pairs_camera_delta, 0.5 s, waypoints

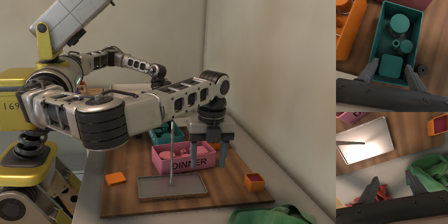R 103 131 750, -2 94 35, 100 -1 9, 63. L -27 29 1235, 9 99 -10, -97 6 -24, 63. Base. Camera 1310, 2 -94 -34

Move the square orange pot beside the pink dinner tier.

R: position x=+39 y=-15 z=+22 rotation rx=+3.1 ry=+19.0 rz=+6.7 | L: position x=-2 y=-49 z=-13 rotation rx=+17.6 ry=-1.1 rz=+4.1 | base forward=+0 left=+0 turn_left=+0.0
